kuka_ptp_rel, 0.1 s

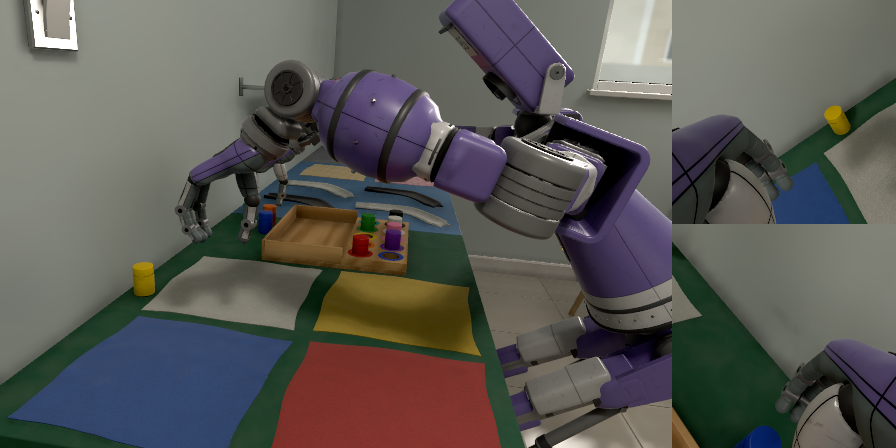R joints 123 20 -76 69 67 -66 23, 703 -21 81, 0 0 -100, 90 44 0, 43, tips 15 18 124, 21 76 125, 4 76 126, -12 77 122. L joints 145 76 -90 87 83 -71 17, 582 457 163, 0 0 -100, -100 -9 0, 39, tips 15 -20 124, 21 -74 125, 4 -74 125, -12 -75 122. Torso joints 236. Base. Camera 288 1063 385, 21 -93 -29, -97 -23 6

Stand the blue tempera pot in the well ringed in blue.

R: PTP_REL {A1 -0.48, A2 0.09, A3 -0.09, A4 0.26, A5 -0.39, A6 0.34, A7 0.23}
R: GRIP(43.3)
L: GRIP(39.6)
